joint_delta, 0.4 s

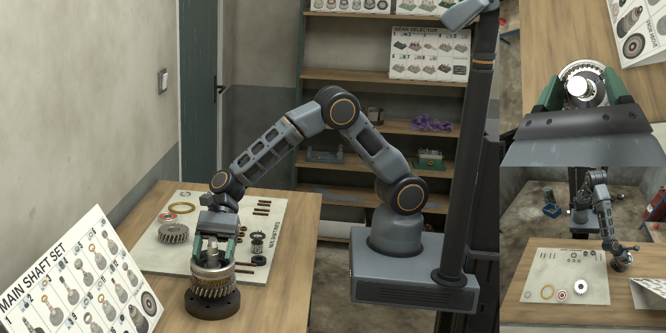R joints -21 34 97 71 49 64, 517 322 136, 4 79 -62, 100 -5 0, 67. Torso joints 528. Base. Camera 269 1510 793, 13 -93 -34, -99 -15 2

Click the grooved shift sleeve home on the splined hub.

R500507501507497489513 B500500500
